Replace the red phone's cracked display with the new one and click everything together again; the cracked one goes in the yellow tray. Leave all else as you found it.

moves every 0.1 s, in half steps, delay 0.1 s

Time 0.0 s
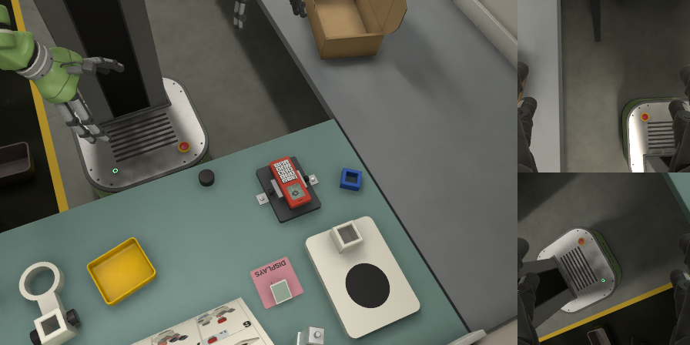C560 R431661380541589521494525403126t518426647i518574647m482574647r482426647e366617432 L512661444518586453407499464126t518574647i518426647m482426647r482574647e429633478

hold
B503503498
B510511494
R502500499 L502500499 B519522488
B528532483
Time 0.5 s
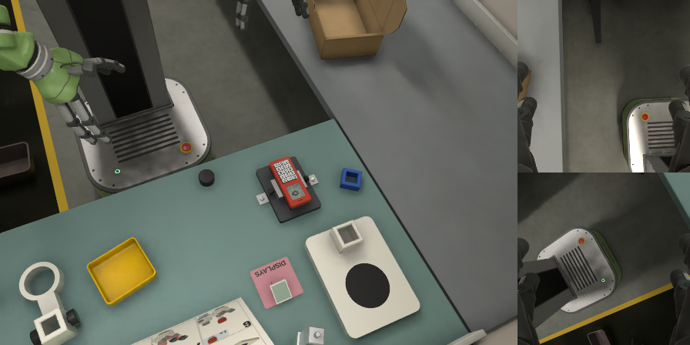C560 R432660378542589520493525404126t518426647i518574647m482574647r482426647e369617431 L514660442518586452406500465126t518574647i518426647m482426647r482574647e431633477

B534539479
B538543477
B539544476
B538541477
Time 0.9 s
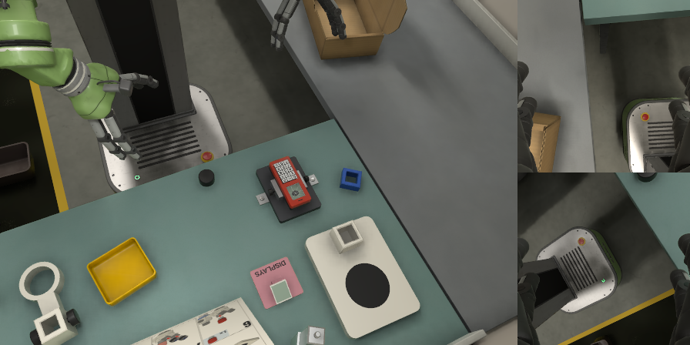C560 R450661369542589518486525404126t518426647i518574647m482574647r482426647e387617427 L536661428514586451404499471126t518574647i518426647m482426647r482574647e452633469

B533536479
B525528484
B517519489
B508509495
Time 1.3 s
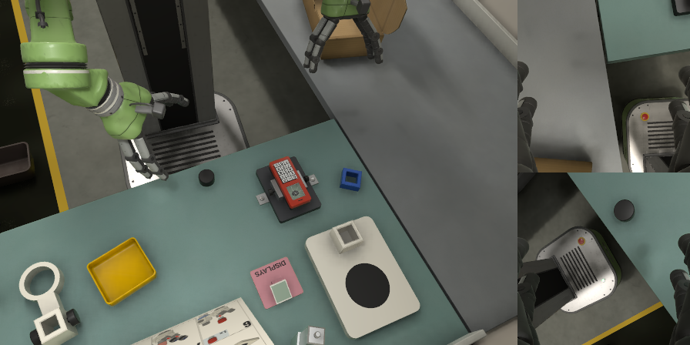C560 R463661360543589515481526405126t518426647i518574647m482574647r482426647e405617422 L553661413511586451403499477126t518574647i518426647m482426647r482574647e472633459

hold
hold
hold
hold
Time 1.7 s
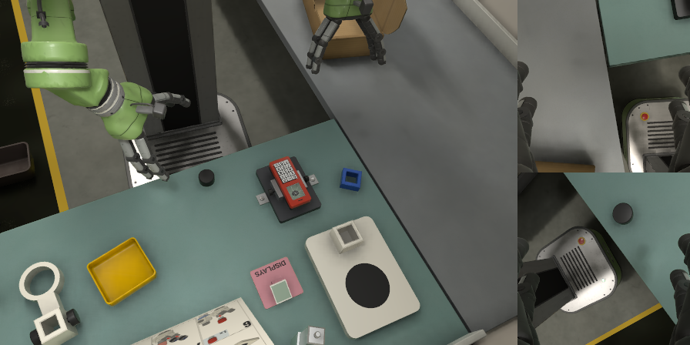C560 R463660360544589515480525405126t518426647i518574647m482574647r482426647e407617421 L552660413511586450403500477126t518574647i518426647m482426647r482574647e475633458

hold
hold
hold
hold
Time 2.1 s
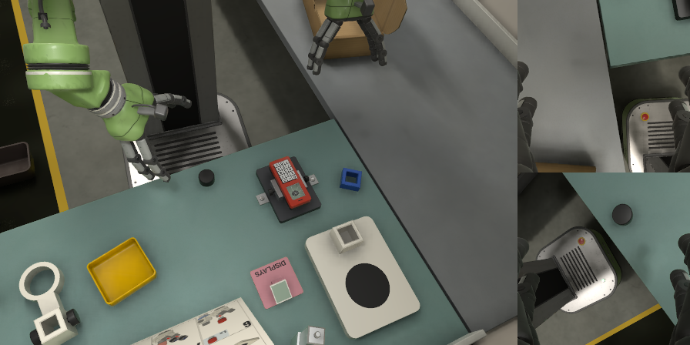C560 R464661360543589515480526405126t518426647i518574647m482574647r482426647e407617421 L553661413511586451403499477126t518574647i518426647m482426647r482574647e475633458

hold
R504498494496506499500t500504500i500496500m500496500r500504500 L499500485t500495500i500505500m500505500r500495500
R512496485492514501500t500510500i500490500m500490500r500510500 L501502468499496498500t500490500i500510500m500510500r500490500
R516492479489520500500t500512500i500488500m500488500r500512500 L502504452497494499500t500488500i500512500m500512500r500488500
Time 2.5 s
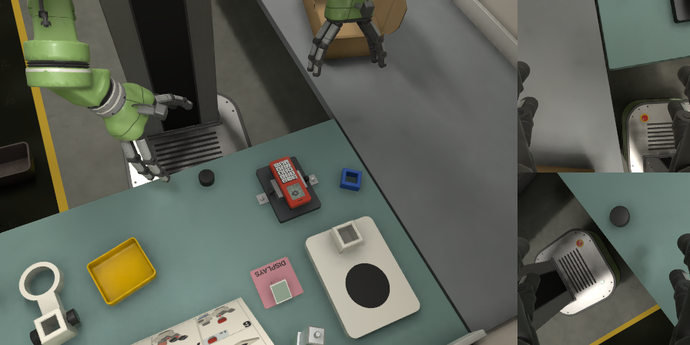C560 R464660359544589512477523406126t518428647i518571647m482571647r482429647e407617421 L553661410511586451403500477126t518571647i518429647m482429647r482571647e476633458

R519490476487524498500t500510500i500489500m500489500r500511500 L498502441497494499500t500490500i500511500m500511500r500489500
R520492473484526497500t500507500i500489500m500489500r500511500 L492502437497494499500t500493500i500511500m500511500r500489500
R522492473484526497500t500506500i500496500m500496500r500504500 L486504439496494499500t500495500i500511500m500511500r500489500
R522490473486526497500t500505500i500496500m500496500r500504500 L482504439496494499500t500495500i500511500m500511500r500489500
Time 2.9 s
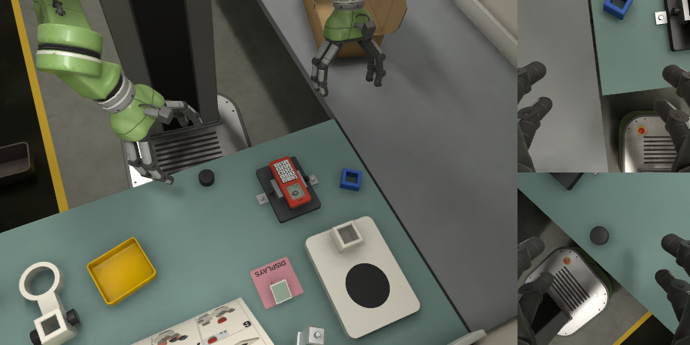C560 R469659353545589494460514409100t518441647i518557647m482557647r482443647e406619423 L552662397514585450404500472100t518559647i518443647m482443647r482557647e480634463

R520492473485526495500t500501500i500499500m500499500r500501500 L478502440497494499500t500494500i500504500m500504500r500496500
R521490471483526494500t500502501i500486500m500486500r500514500 L472502442497496497500t500493500i500504500m500504500r500496500
R522492473483524494500t500498500i500499500m500499500r500501500 L469502443495496498500t500501500i500504500m500504500r500496500
R520492473485524493500t500502500i500500499m500500499r500500499 L464504447496494499500t500492501i500520499m500520499r500480499
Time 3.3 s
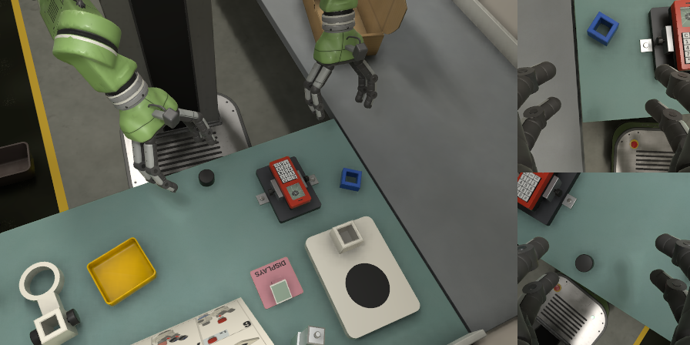C560 R474657345545586475443506418090t518444647i518550647m482550647r482450647e406621424 L547662384518584449405501468085t518551647i518450647m482450647r482550647e485635467

R520492473485526493500t500502499 L458504449496494499500t500499500i500501500m500501500r500499500
R522492473485526493500t500503499 L455504453496494499500t500493500i500505500m500505500r500495500
R522492473484524491500 L453504458t500500499i500491500m500491500r500509500
R521492475486522490500 L452502462497496499500
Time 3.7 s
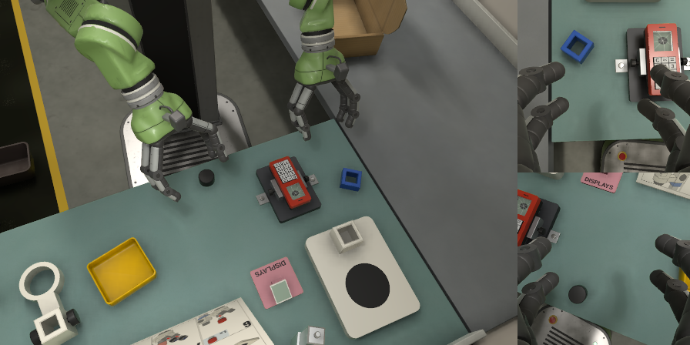C560 R479655339543579458429501430091t518447647i518553646m482553646r482447646e405623424 L538664372521583448407500463074t518548647i518458647m482458647r482542647e491636470

R518492479486520490500 L454502468496494499500
R513494483489514493500 L463502480
R509496488494510494500 L474500488
R503498497 L487498494i500499500m500499500r500501500
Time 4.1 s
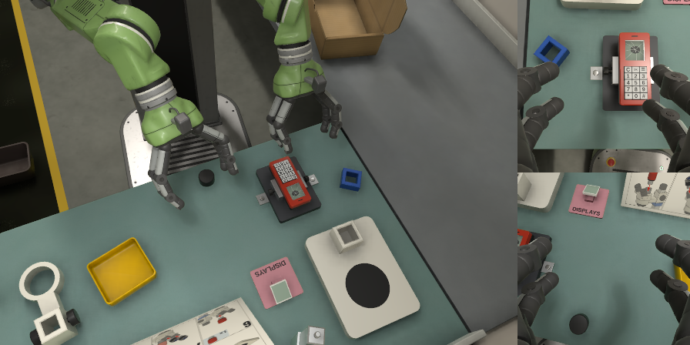C560 R483653333542573445420500440090t518447646i518553646m482553646r482447646e406624424 L530664366523582447408500461080t518548647i518453647m482453647r482547647e495636470

hold
R499498503498500501500
hold
R498500501
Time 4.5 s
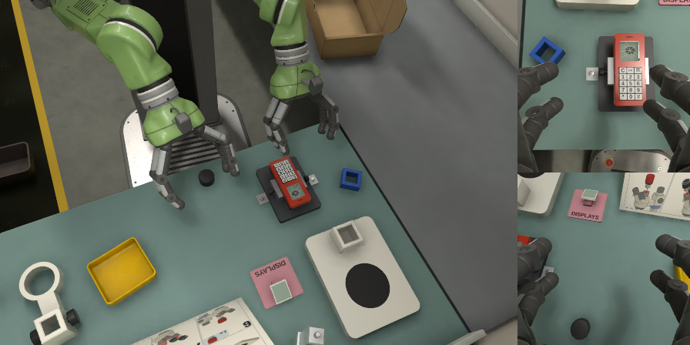C560 R483653333541572444419500441090t518447646i518553646m482553646r482447646e406624424 L529664365522582447408500461080t518548647i518452647m482452647r482548647e496636469

hold
hold
L499504496504498501500t500494500i500505500m500505500r500495500
L497508492510498505500t500489500i500511500m500511500r500489500
L495514485518500508500t500496500i500505500m500505500r500495500
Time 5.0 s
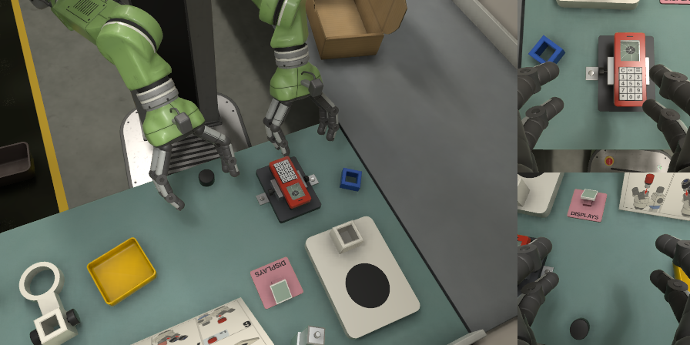C560 R483654333541572444419500441090t518447646i518553646m482553646r482447646e406625424 L529665365522583449408500460076t518546647i518454647m482454647r482546647e496636468

L491520476526500512500t500487499i500520498m500520498r500480498
L490524472531500514500t500498500i500502500m500502500r500498500e523502413
L492524471533498514500t500499500i500502500m500502500r500498500e523500406
L491524469533498514500t500501500
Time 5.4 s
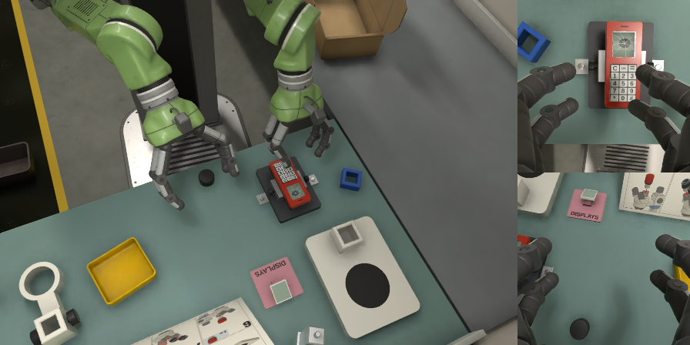C560 R483654333541572444419500441090t518447646i518553646m482553646r482447646e406625424 L527670360514593467408500460053t518536646i518467646m482467646r482533646e500637454

L492524471533500514500t500499500i500499500m500499500r500501500
L490524474533500514500
L491522476528498513500
L494526483521498510500
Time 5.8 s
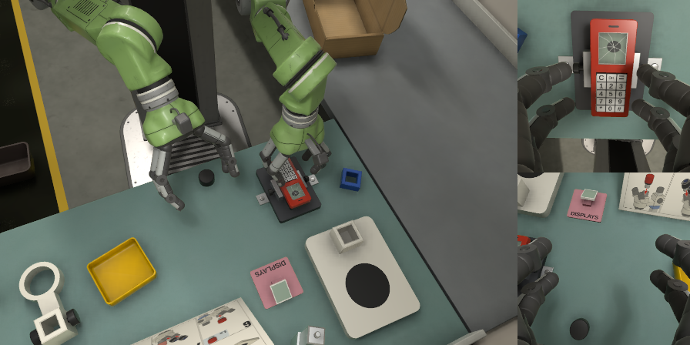C560 R483654333541572444419500441090t518447646i518553646m482553646r482447646e406625424 L525676354504600491409500459056t518536646i518464647m482464647r482536647e505634434

L497530491513500506500
L497526497506500504500
L498518501
L499510503
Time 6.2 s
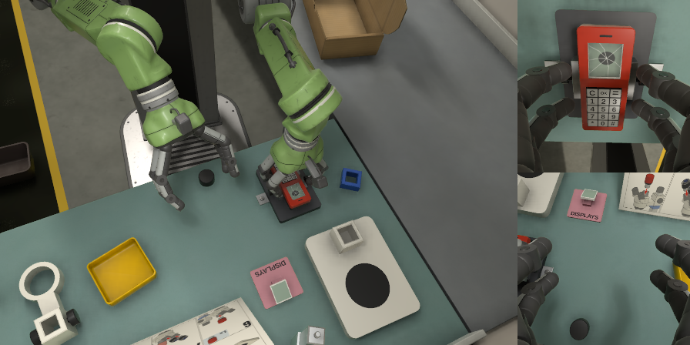C560 R483654333541572444419500441090t518447646i518553646m482553646r482447646e406625424 L524682352500600500409500459056t518536646i518464647m482464647r482536647e507631426

L500502500
hold
hold
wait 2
L499498503
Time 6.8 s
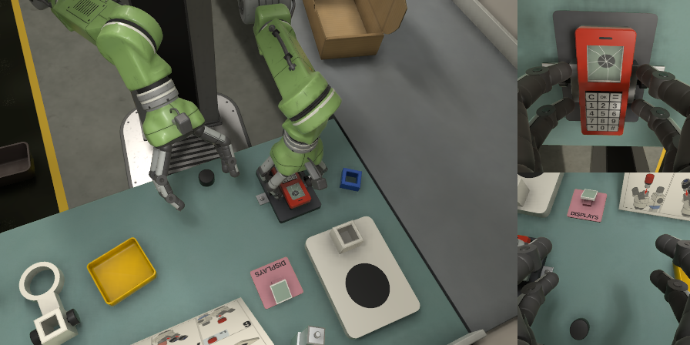C560 R483654333541572444419500441090t518447646i518553646m482553646r482447646e406625424 L524683352500600500409500459056t518536646i518464647m482464647r482536647e507632426

L499498504
hold
L499498503
hold
hold
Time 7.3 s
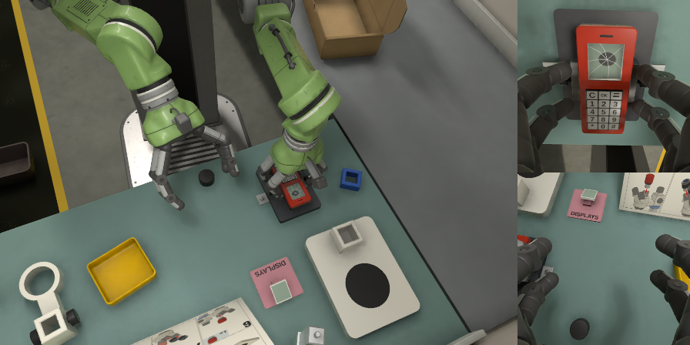C560 R483654333541572444419500441090t518447646i518553646m482553646r482447646e406625424 L524683352500600500409500459056t518536646i518464647m482464647r482536647e507632426

Lt500497500i500503500m500503500r500497500
Lt500495500i500505500m500505500r500495500
hold
Lt500495500i500505500m500505500r500495500
Lt500495500i500505500m500505500r500495500
Lt500495500i500505500m500505500r500495500
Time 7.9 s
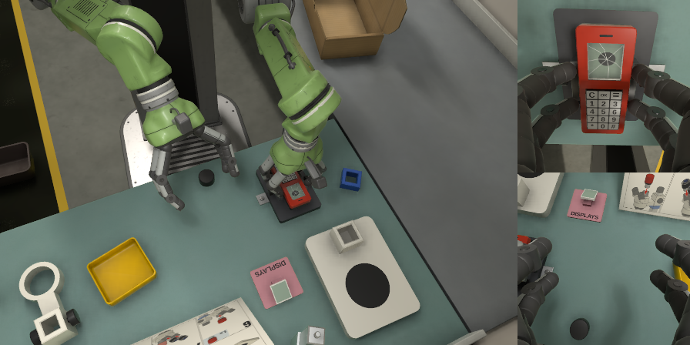C560 R483654333541572444419500441090t518447646i518553646m482553646r482447646e406625424 L524683352500600500409500459047t518531647i518469647m482469647r482531647e507632426

Lt500501500i500501500m500501500r500499500
Lt500491498i500514497m500514497r500487497
Lt500481494i500527491m500527491r500473491
Lt500473489i500536484m500537484r500463484
Lt500474490i500535485m500535485
L501492502r500465485
L501484502
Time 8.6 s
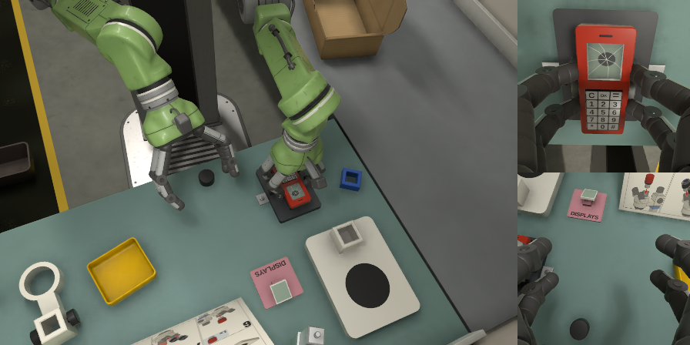C560 R483654333541572444419500441090t518447646i518553646m482553646r482447646e406625424 L524683352500600500409500459040t518528646i518472646m482472646r482528646e506632426

L499480503
L498480501
L498482501
L500482500
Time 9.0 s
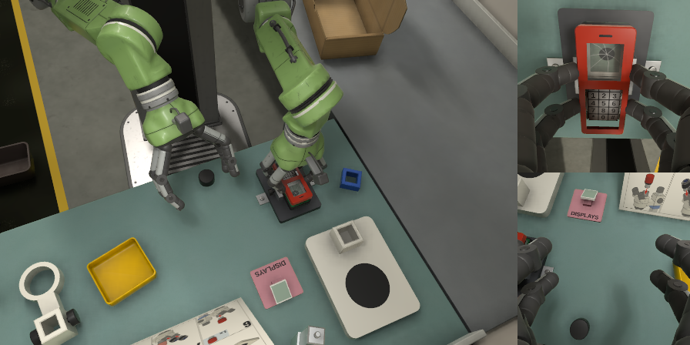C560 R483654333541572444419500441090t518447646i518553646m482553646r482447646e406625424 L524679352500600500409500459040t518528646i518472646m482472646r482528646e507631426

L499484503
L499486503
L499492503
L500496500
